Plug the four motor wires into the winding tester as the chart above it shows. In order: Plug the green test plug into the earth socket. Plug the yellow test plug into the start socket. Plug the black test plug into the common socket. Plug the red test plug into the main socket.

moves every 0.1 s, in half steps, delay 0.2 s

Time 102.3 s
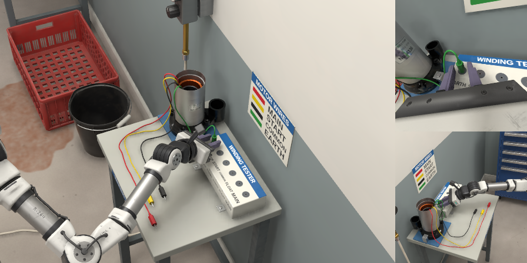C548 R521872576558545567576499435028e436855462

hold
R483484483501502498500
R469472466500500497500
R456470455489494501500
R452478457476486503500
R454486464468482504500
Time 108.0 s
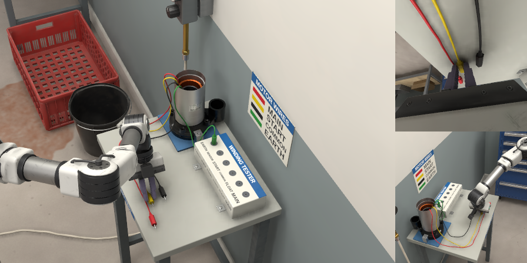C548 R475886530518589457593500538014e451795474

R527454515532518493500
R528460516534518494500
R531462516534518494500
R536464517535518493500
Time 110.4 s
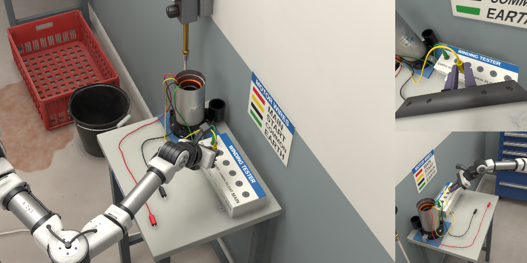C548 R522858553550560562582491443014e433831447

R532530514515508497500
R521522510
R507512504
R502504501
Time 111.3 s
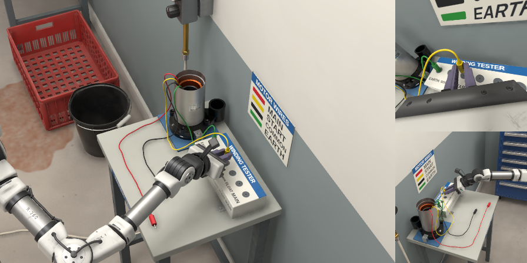C548 R530865556558547567576499435014e433844452

R500502500501502498500
R500506500504502498500
R498510499505500497500
R500510497
R501510498
R500512500
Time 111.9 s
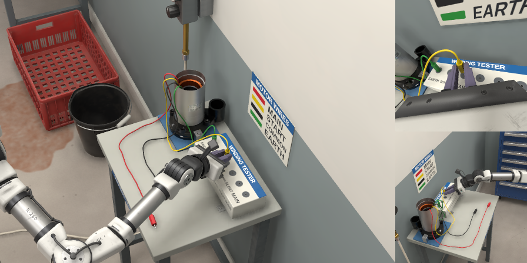C548 R530866557559544567575500434014e432846452

R500512500
R501512498
R501512498
R501516498
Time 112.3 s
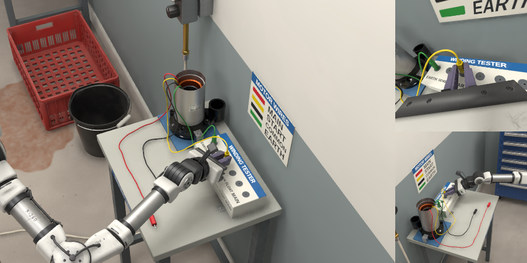C548 R530868556559544568575500434014e432848452

R503518500
R503522500497500503500
R503522500496500505500
R503524500
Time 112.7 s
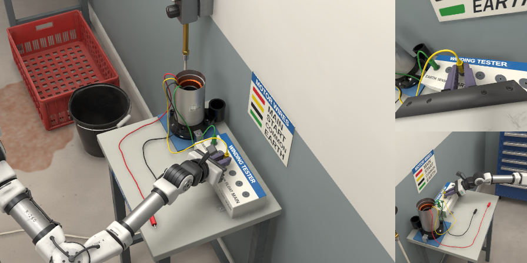C548 R530870556559543568576500434014e431849452

R503528500
R503532500
R503536500493502505500
R504538501
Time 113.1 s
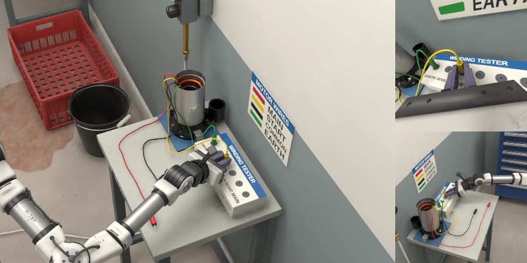C548 R530870556559542569576500435014e431849452

R503540503492500506500
R503538500494500508500
R503544500
R504506501500500500500
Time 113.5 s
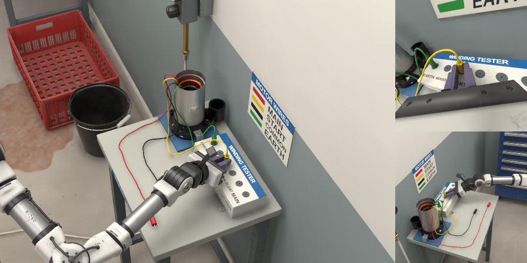C548 R530872556560542568575499434014e431850453

hold
hold
hold
hold
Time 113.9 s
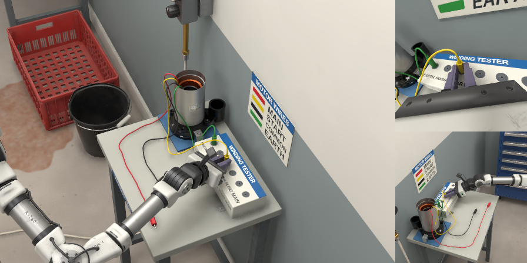C548 R530872556560542569576500435014e430851452

hold
R503502500500500500500
R503498500501500498500
hold
R503498500501502498500
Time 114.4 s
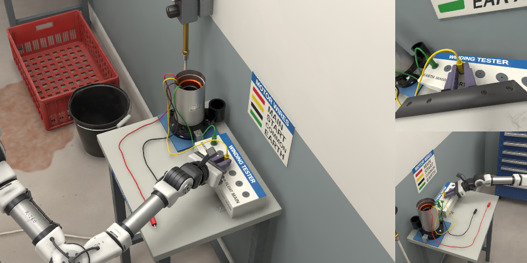C548 R530872556559542569576500435014e430850452

hold
hold
hold
R503496500
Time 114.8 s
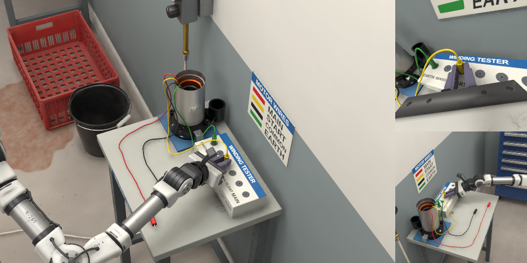C548 R530872556560541569576500434014e430851452

hold
hold
hold
R500500500500500500500
hold
hold
hold
R500500500500500500514
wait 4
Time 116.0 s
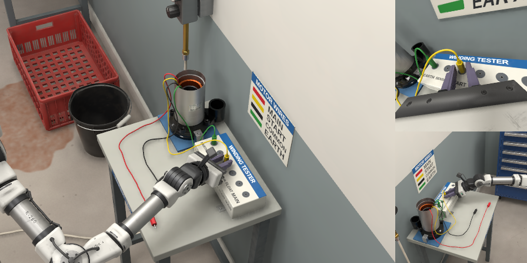C548 R530872556560541569576500434028e430851452

hold
R482486485501500498500
R465474470498498499500
R455472467486492501500
R452480476473486504500
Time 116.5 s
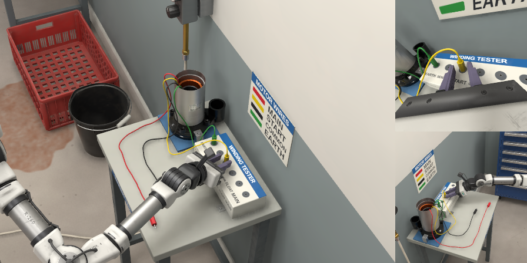C548 R528870554560541569576500434028e429851451

R457488482466484506500
R462492486465482507500
R464494490465482507500
R464496490465482507500
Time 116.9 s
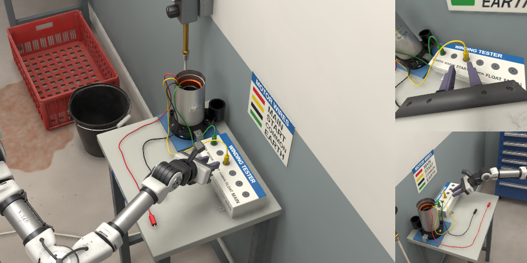C548 R519866549553555565581490443028e427840444

R464498490465482507500
R464498490465482507500
R462500492465482507500
R462500492465482507500
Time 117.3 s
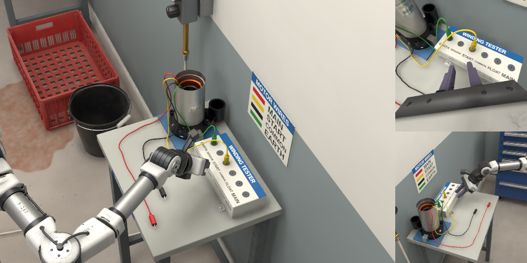C548 R511865546542573555588481457028e430826443

R462502492465484507500
R463504495464484506500
R463506495464482506500
R465506494465482507500
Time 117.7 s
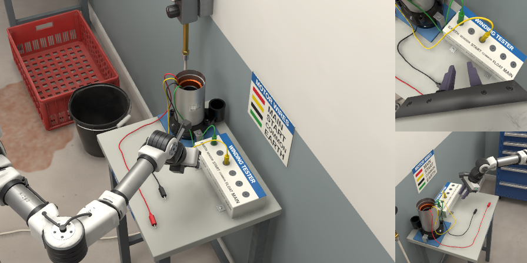C548 R503865544532586539594477474028e434813445

R467506493465484507500
R467508496465482507500
R467510496465482507500
R470512495465482507500
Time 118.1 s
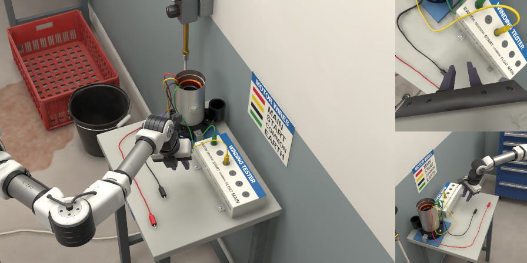C548 R496866543525595519597476492028e438803451

R471512497465484507500
R473514498465484507500
R474516497465484507500
R477516496465482507500
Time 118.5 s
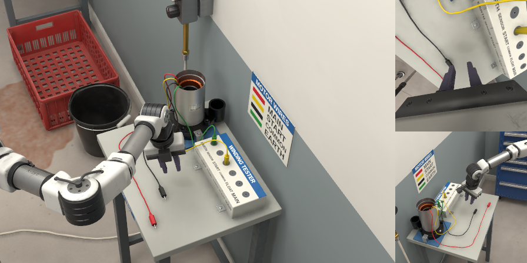C548 R490868542519598497598481510028e443795460

R479516498465482507500
R481518497464482506500
R483524499464484506500
R486528498468484507500
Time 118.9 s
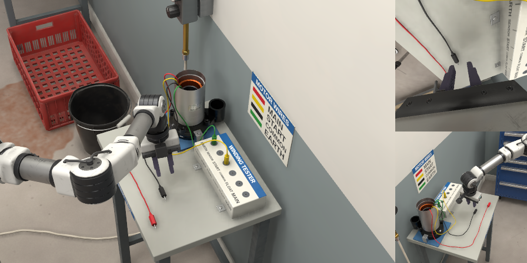C548 R485872541516595474596491526028e449791472

R490528499479490503500
R493526499490494502500
R497516500497498500500
hold
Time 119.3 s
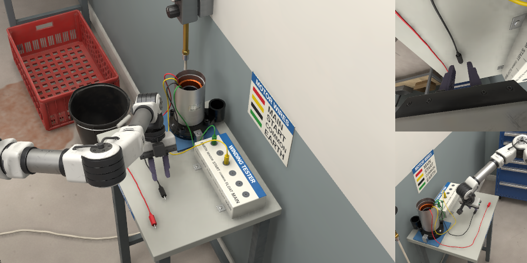C548 R483877541517589457593500535028e453791484

hold
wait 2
R501512493
R504526485
R505538481
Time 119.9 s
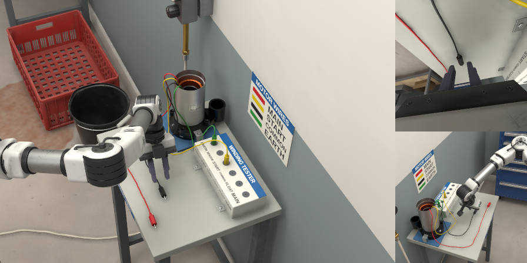C548 R483879541517589457593500536028e454792485

R507540480
R504530485498502499500
R504518493
R501508498500500500500
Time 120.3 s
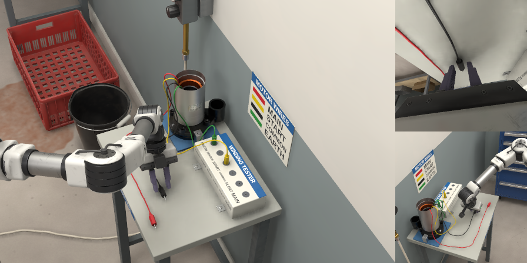C548 R484886537517589457593500536028e454795483

R501502498
hold
R500498500500500500472
hold
